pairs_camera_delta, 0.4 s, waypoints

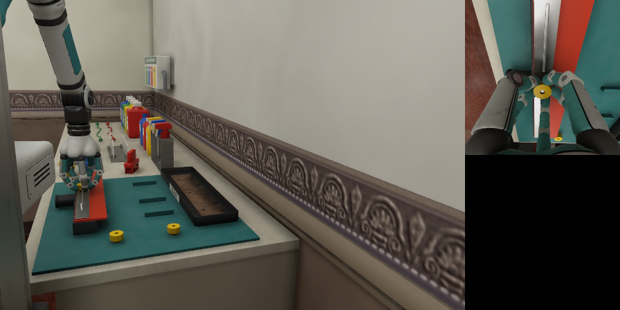R -435 87 1049, -3 97 23, 86 14 -48, 24, tips 0 -20 146, 17 -11 146, 15 13 146, -7 19 146, -19 -4 146. Camera 411, 3 -97 -23

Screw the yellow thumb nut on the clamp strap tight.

position x=+0 y=+0 z=+1 rotation rx=+0.1 ry=+1.1 rz=+0.3 grip=+3 thumb thumb_x=+0 thumb_y=-2 thumb_z=-1 index index_x=+1 index_y=+1 index_z=+0 middle middle_x=+0 middle_y=+2 middle_z=+0 ring ring_x=-1 ring_y=+1 ring_z=+0 little little_x=-1 little_y=-1 little_z=+0
